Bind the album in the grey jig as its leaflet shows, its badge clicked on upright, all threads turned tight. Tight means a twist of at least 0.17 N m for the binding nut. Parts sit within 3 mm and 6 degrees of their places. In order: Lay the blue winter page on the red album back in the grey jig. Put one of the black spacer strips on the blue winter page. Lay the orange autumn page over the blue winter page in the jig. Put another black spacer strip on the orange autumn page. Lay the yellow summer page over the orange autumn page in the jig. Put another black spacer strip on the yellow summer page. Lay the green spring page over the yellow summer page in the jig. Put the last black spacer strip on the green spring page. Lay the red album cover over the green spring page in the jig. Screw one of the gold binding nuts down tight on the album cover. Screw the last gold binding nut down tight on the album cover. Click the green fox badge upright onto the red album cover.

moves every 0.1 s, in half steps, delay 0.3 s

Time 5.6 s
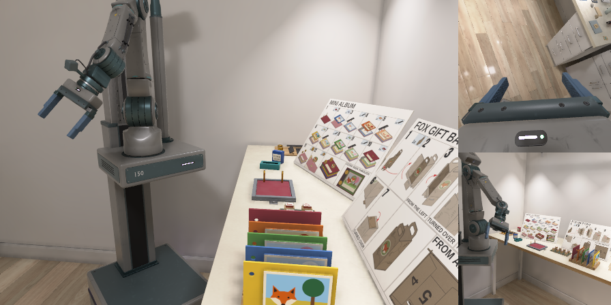C515 R377538456442572462420458543110e414444549

B505499453
B504499461
B503500469
B502500478
R502500499 B501500486
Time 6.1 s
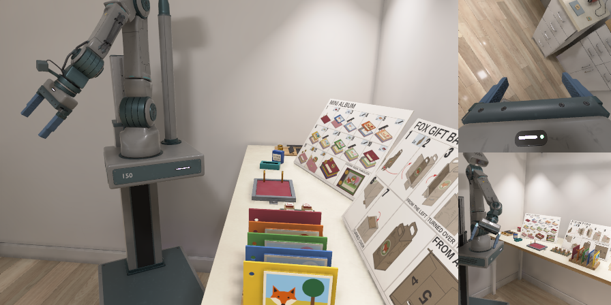C515 R359538462435572476431458559110e415444545

hold
B502500505
B506500518
B511500532
R501500497 B514500545
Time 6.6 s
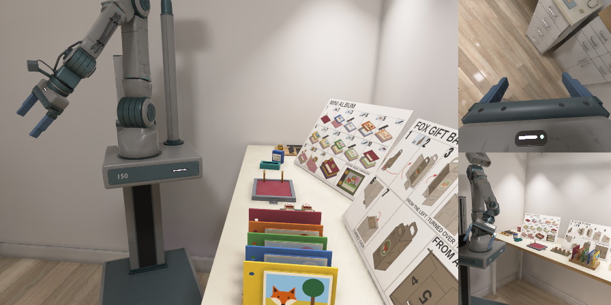C515 R353538465433572481436458564110e416444543

B518501555
R502500499 B521501564
B523501571
B525502576
B526502580
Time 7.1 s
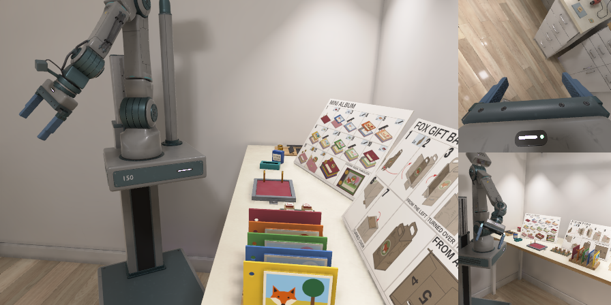C515 R365538453436572473429458556110e418444538

B526502581
B526502579
B525502576
B523502570
B520502562
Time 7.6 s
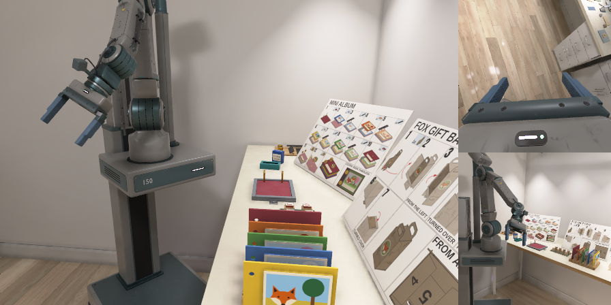C515 R402538431447572455415458532110e427444527

B517501552
B514501540
B510501529
B506501516
R496500501
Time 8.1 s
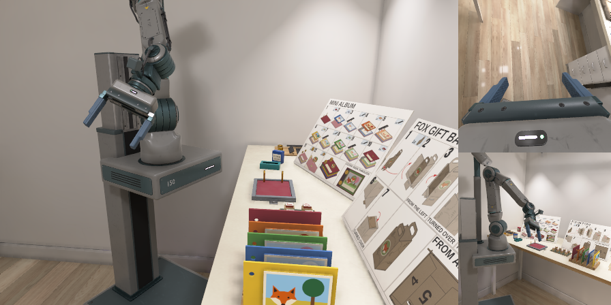C515 R431538422458572445410458513110e433444522

hold
hold
hold
hold
B500500500
